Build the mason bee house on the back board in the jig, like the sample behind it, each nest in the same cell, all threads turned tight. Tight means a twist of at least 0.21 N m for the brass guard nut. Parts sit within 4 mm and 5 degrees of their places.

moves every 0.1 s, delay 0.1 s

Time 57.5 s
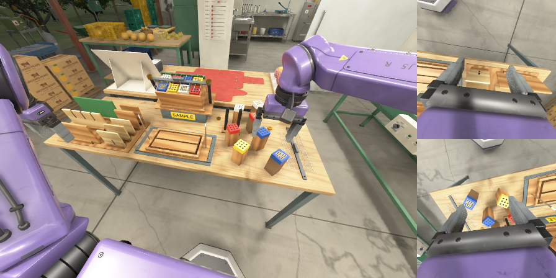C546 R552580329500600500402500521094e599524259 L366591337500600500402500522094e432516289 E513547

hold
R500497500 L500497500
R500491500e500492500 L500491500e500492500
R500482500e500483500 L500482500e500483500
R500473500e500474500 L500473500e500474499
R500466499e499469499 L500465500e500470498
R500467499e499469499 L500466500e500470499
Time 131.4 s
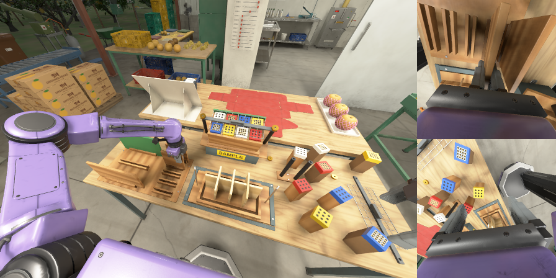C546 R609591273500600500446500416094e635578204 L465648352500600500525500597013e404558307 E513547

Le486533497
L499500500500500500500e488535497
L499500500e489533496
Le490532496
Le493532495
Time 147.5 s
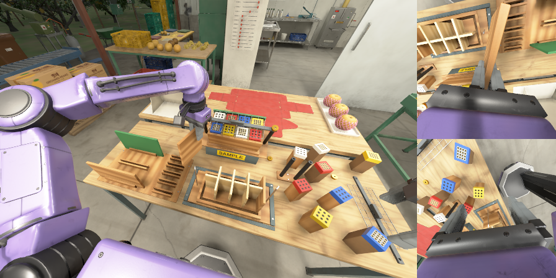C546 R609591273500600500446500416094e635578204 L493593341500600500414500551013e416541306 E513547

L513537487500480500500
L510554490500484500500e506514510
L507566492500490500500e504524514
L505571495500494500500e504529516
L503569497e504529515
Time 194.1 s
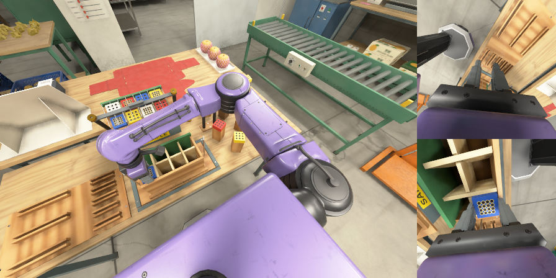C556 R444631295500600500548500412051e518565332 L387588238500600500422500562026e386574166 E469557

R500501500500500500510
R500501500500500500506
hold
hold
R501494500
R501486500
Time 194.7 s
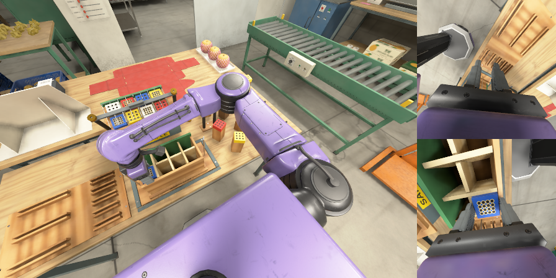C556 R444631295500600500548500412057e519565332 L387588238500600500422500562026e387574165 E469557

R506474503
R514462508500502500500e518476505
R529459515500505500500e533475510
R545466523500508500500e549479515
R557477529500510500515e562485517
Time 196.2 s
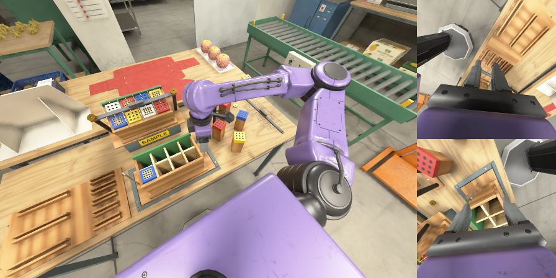C556 R501616326499600500515500401072e586561333 L387588238500600500422500562026e387574165 E469557

R569500534500512499500
R569502534500512499500
R568507534500512499500
R564516533500510499500
R558527530500508499500
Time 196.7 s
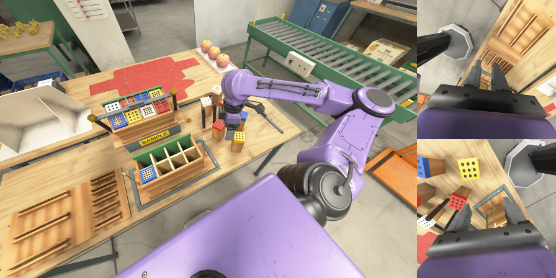C556 R527617339499600500499500400072e608569316 L387588238500600500422500562026e386575165 E469557

R546534523500506499500
R531536515500506499500
R517529508
hold
R502508501
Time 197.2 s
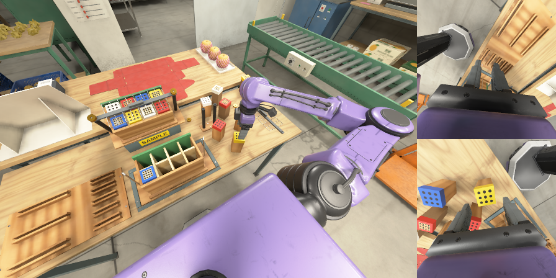C556 R539628346500600500493500400072e614574308 L387588238500600500422500562026e386575165 E469557

hold
hold
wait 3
R500505501
R501511501
R501520501
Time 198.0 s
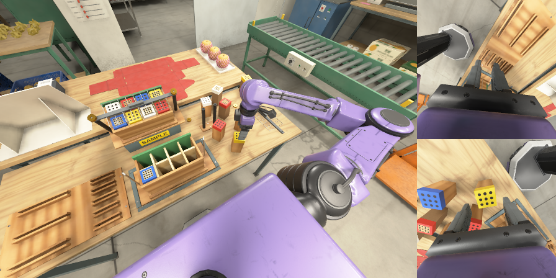C556 R539630346500600500492500400072e614574308 L387588238500600500422500562026e387575165 E469557

R501524501
R501525500
R501521500
R501514500
R500507500
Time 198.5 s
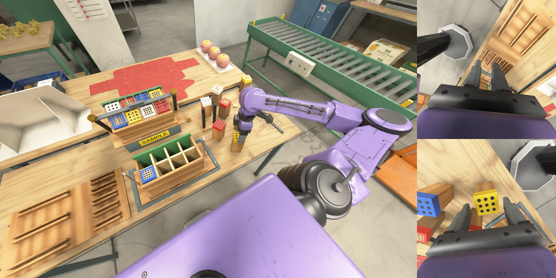C556 R539638346500600500492500400072e614574308 L387588238500600500422500562026e387575165 E469557

hold
hold
hold
R500500500500499500476
hold
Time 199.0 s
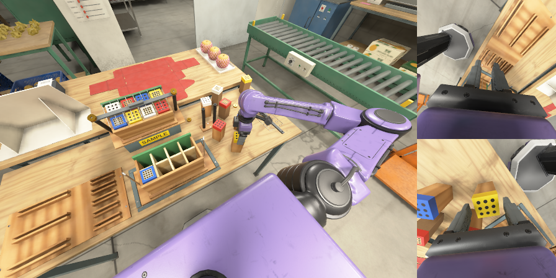C556 R539639346500600500493500400063e614574308 L387588238500600500422500562026e387575165 E469557

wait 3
R500500500500500500495
hold
hold
R500491500
R500480500
R499463500
R497448498
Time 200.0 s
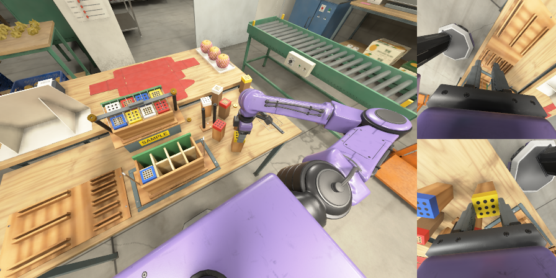C556 R539636346500600500493500400052e614574308 L387588238500600500422500562026e386575165 E469557

R494435496500499500500
R489428494500498500500
R482426490500496500500
R474428487500495500500
R465433482500493500500
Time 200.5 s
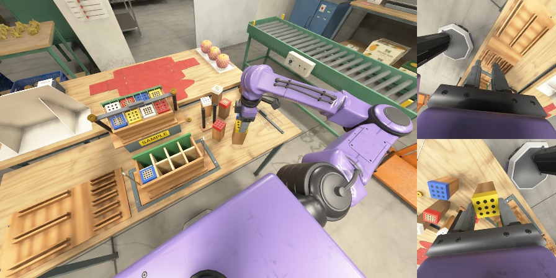C556 R536612344500600500495500400052e611570312 L387588238500600500422500562026e386575165 E469557

R456440478500491500500e467471535
R448449473500489500500
R442459469500488500500
R437469467500487500500
R434477465499487500500
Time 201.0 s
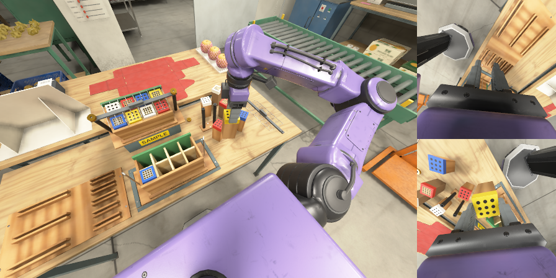C556 R518590335500600501508501400052e596557325 L387587238500600500422500562026e386574165 E469557

R432485464499486500500e437469528
R430491463500486500500e432474525
R430495463500486501500e429480521
R429497463500486501500e426482516
R429498464500486501500e425485510
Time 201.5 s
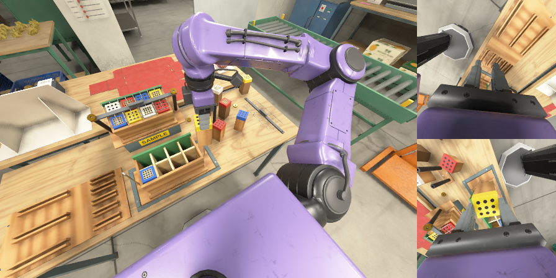C556 R495585322501600500524500403052e576547333 L387587238500600500422500562026e386574165 E469557

R429500464500486501500e423489505
R430505464500486501500e424494500
R433512465500487501500e428501497
R446521472500490501500e441509497
R461529480
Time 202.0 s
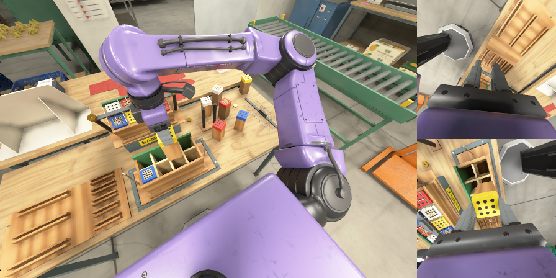C556 R468586308501600500542500409052e546543335 L387588238500600500422500562026e387574165 E469557

R478531489500497501500
R490527495500497501500
R497518499
hold
hold
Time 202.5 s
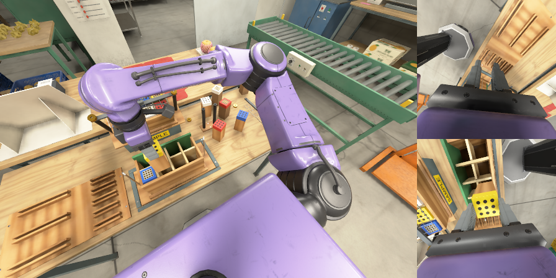C556 R458596303500600500548500412052e535548335 L387588238500600500422500562026e387574165 E469557

hold
hold
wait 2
R500503500
R499507500
R499511500
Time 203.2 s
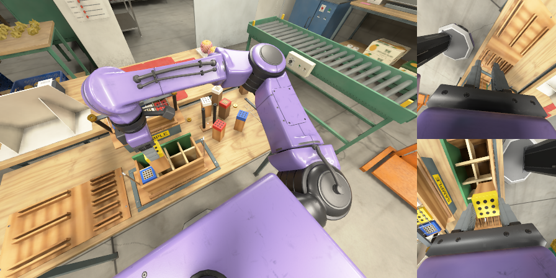C556 R458597303500600500548500412052e535549335 L387588238500600500422500562026e387574165 E469557

R499512500
R500511500
R500509500
R501508500e500508502
R500507500
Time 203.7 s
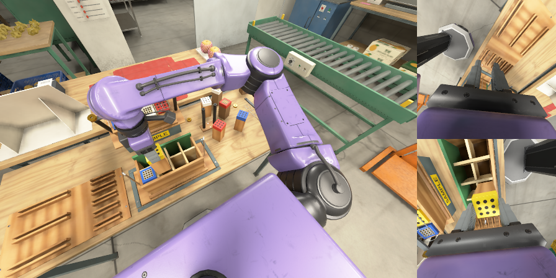C556 R457601303500600500548500412052e534551336 L387588238500600500422500562026e387574165 E469557

R500507500
R500508500
R500513500
R501519500
R501528500e499519504
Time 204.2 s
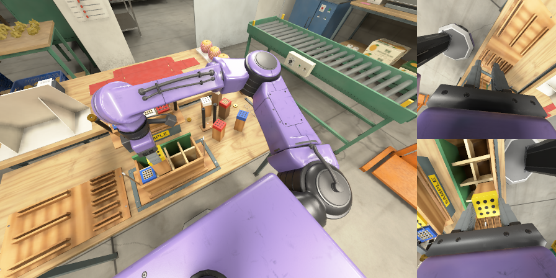C556 R457604303500600500548500412052e534553336 L387588238500600500422500562026e387574165 E469557

R501536500
R501541500
R500543500
R501544500e499527503
R501542500e500529503
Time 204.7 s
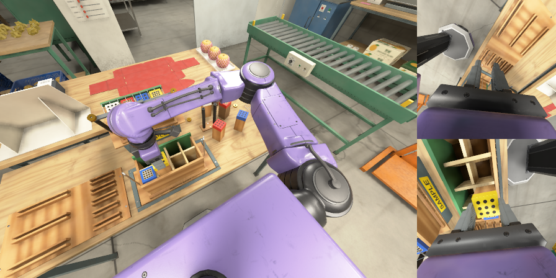C556 R457618303500600500548500412052e534561338 L387587238500600500422500562026e387574165 E469557

R501536500
R501526500
R500516500
hold
hold
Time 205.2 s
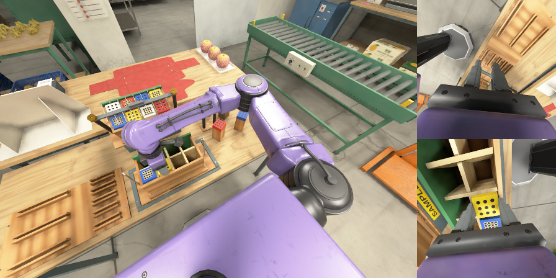C556 R458631303500600500548500412052e533570339 L387588238500600500422500562026e387574165 E469557

hold
R500501500
hold
R500501500499500500510
R500501500499500500504
R500501500
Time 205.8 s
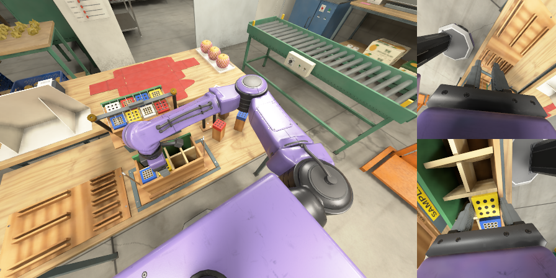C556 R457632303500600500548500412056e533571339 L387588238500600500422500562026e387574165 E469557

R500500500500500500500
R501495500
R501486500
R504473504500499500500e506485501
R511461512500497500500e517480503
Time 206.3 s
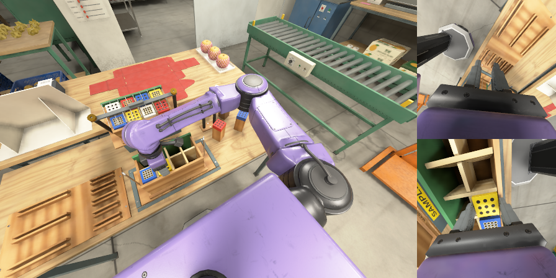C556 R458629303500600500548500413056e534568339 L387588238500600500422500562026e387574165 E469557

R523459524500495500500e531482505
R535466537500492500500e545487506
R545478546500490500516e558497506
R550488552500488500500e562504503
R553495554500488499500e565510500
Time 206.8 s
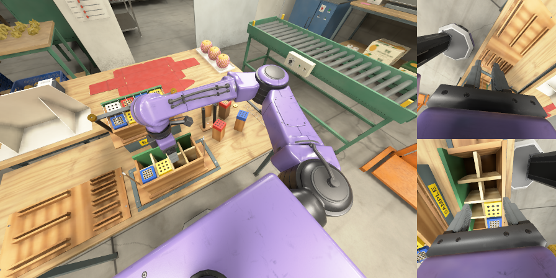C556 R470616316499600500557500418072e551564341 L387588238500600500422500562026e387574165 E469557

R554498555500488499500e563511495
R554499555500488499500e559513492
R554500555500488499500
R554499555500488500500
R554501555500488500500
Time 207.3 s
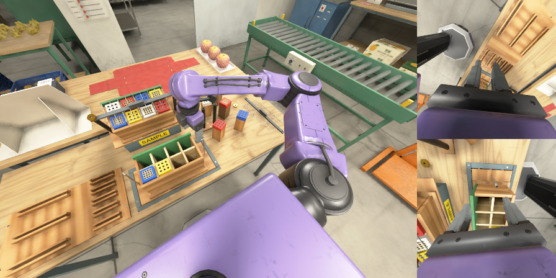C556 R490616338499600500570500428072e574569338 L387588238500600500422500562026e387574165 E469557

R553502555501488500500e544509483
R553506554501488499500e538509484
R550514552501489499500e532512483
R545526547500491499500
R535533537500493500500
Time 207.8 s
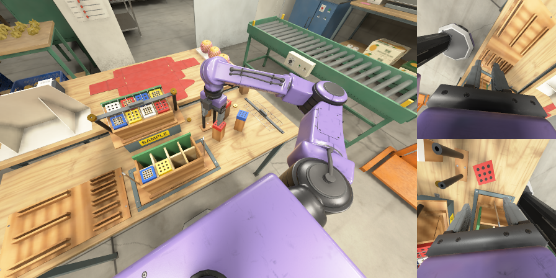C556 R510619359500600500580500440072e589573332 L387588238500600500422500562026e387574165 E469557

R523535524500495500500
R512528512501496500500
R505517504
hold
hold
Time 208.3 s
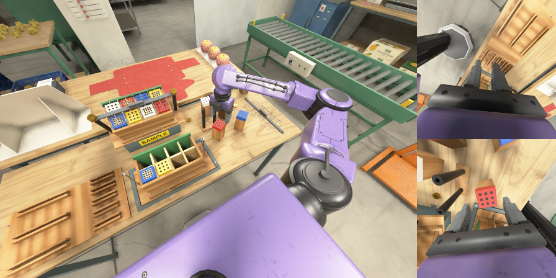C556 R516629365500600500583500444072e592575330 L387588238500600500422500562026e387574165 E469557

R500501500
hold
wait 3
R500505500
R500511500
R500519500
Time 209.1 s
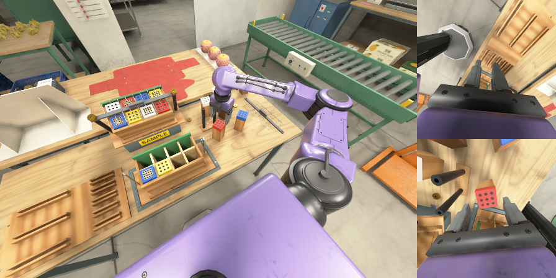C556 R516630365500600500583500444072e592575330 L387588238500600500422500562026e387574165 E469557

R500524500
R500524500
R500522500
R500515500
hold
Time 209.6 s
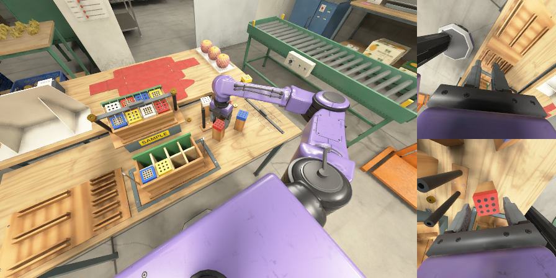C556 R516638365500600500583500444072e592577330 L387588238500600500422500562026e387574165 E469557

hold
hold
hold
R501500500500500500476
hold
hold
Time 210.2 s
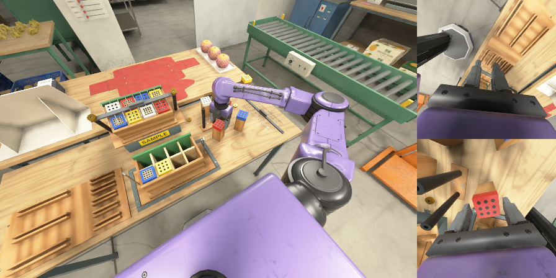C556 R516639365500600500583500444054e592578330 L387588238500600500422500562026e387574165 E469557

hold
hold
R500500500500500500495
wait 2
R500492500
R500482500
R499467499e501493500
R499454498e499492501
R497442496500501500500e499487502
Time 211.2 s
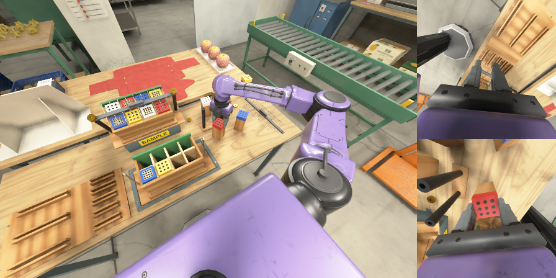C556 R516634365500600500583501444052e592576329 L387588238500600500422500562026e387574165 E469557

R496435493500502500500e496483504
R492431489500503500500
R489431483500504500500
R484434477500506500500
R480438470500509499500
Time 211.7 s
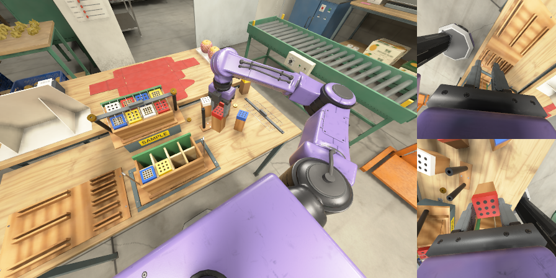C556 R513609361499600500581501441052e590568331 L387588238500600500422500562026e387574165 E469557

R475445462499511499500
R470452456499513499500e478471508
R466462450499514500500e474473508
R464470446500516500500
R462478443500517500500
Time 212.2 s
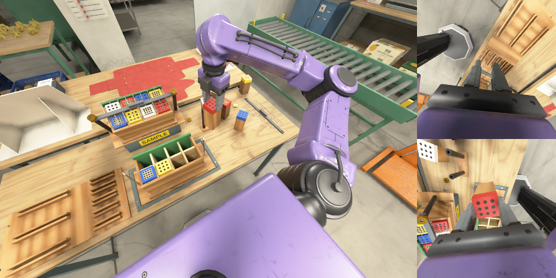C556 R503590346500600500571500429052e581558334 L387588238500600500422500562026e387574165 E469557

R461485441500517500500
R461495441500517500500e464478506
R463507444500515500500e464484506
R471521456500511500500
R480530470499507500500
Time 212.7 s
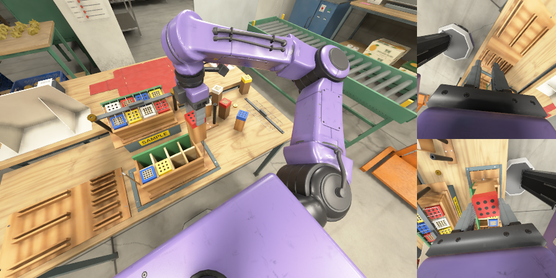C556 R488586324500600501554501416052e568549336 L387588238500600500422500562026e387574165 E469557

R490531484499504501500
R496526493499503501500
R499517498
hold
hold
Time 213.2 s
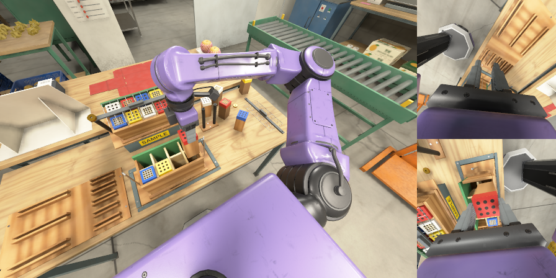C556 R485596318500600500549500413052e566552337 L387588238500600500422500562026e386574165 E469557

R500500500
hold
hold
hold
hold
